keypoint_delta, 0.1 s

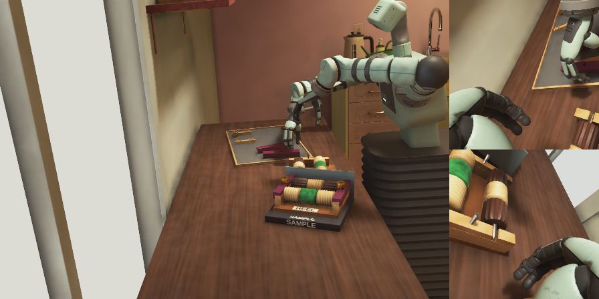R 216 555 1697, 6 100 -1, -65 4 -76, 35, tips 13 15 104, 20 63 105, 5 63 105. L 240 424 1518, 0 100 0, 84 0 -55, 52, tips 13 -7 105, 18 -72 105, 3 -71 105. Base. Camera 625, -3 31 95, 100 8 0

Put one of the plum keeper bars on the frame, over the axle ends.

R488500508483498515509500510t500501500i500501500m500501500 L500500500504500497496499502t500500500i500501500m500500500 B500500500
